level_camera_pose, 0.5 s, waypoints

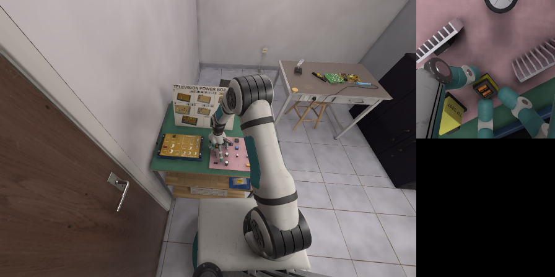R 57 868 555, 0 100 0, -100 0 8, 29, tips 0 -23 146, 111 -36 131, 13 18 147, -13 18 147, -111 -36 131. Base. Camera 897, 0 82 58, 100 0 0
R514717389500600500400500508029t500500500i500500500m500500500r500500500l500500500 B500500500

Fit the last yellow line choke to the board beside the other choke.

R514717389500600500400500508006t500508499i502500498m495493499r505493499l497499497
